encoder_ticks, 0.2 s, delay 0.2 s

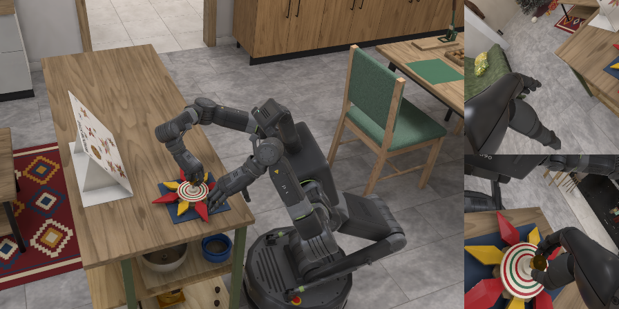R joints 125 19 -81 74 134 -95 -71, 517 -13 869, 0 0 -100, -70 71 0, 23, tips 15 27 124, 23 65 125, 7 64 125, -10 43 56, -22 42 51. L joints 163 60 -81 95 100 -110 38, 459 327 1083, 0 0 -100, -100 0 0, 96, tips 15 12 123, 21 -106 124, 4 -106 125, -13 -107 122, -28 -104 102. Torso joints 65. Base. Camera 719 1315 2103, -20 -75 -63, -98 21 5
3468,2265,1126,2893,3576,966,1242,23,15,27,124,23,65,125,7,64,125,-10,43,56,-22,42,51,3906,2732,1125,3134,3180,795,2475,96,15,12,123,21,-106,124,4,-106,125,-13,-107,122,-28,-104,102,65,0,0,2048

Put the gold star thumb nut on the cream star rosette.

3469,2284,1126,2919,3568,1003,1296,8,17,60,111,21,48,119,6,47,118,-10,43,56,-22,42,51,3905,2733,1125,3134,3180,795,2474,96,15,12,123,21,-106,124,4,-106,125,-13,-107,122,-28,-104,102,65,0,0,2048
